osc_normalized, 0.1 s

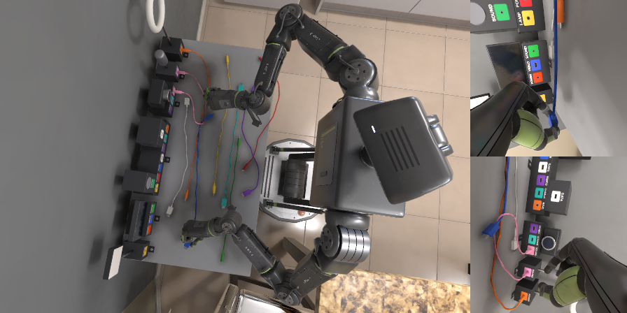R 475 -221 147, 47 -66 -59, 82 58 0, 8, tips 15 31 124, 15 63 125, 7 44 74, -10 40 66, -21 39 59. L 483 341 56, 26 77 -59, -94 34 2, 7, tips 15 -31 124, 15 -61 126, 7 -45 64, -10 -43 57, -22 -41 52. Base. Camera 340 145 1131, 2 -14 -99, -99 -15 1

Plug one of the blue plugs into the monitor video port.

[0.000, 0.000, 0.000, 0.000, 0.000, 0.000, 0.84, 0.000, 0.000, 0.000, 0.000, 0.000, 0.000, 0.000, 0.000, 0.000, 0.000, 0.000, 0.000, 0.000, 0.000, 0.000, 0.024, 0.080, 0.032, 0.002, 0.002, -0.075, 1.00, 0.000, 0.010, 0.003, -0.003, -0.011, 0.006, 0.000, 0.000, 0.000, 0.000, 0.000, 0.000, 0.000, 0.000, 0.000, 0.000, 0.000, 0.000]
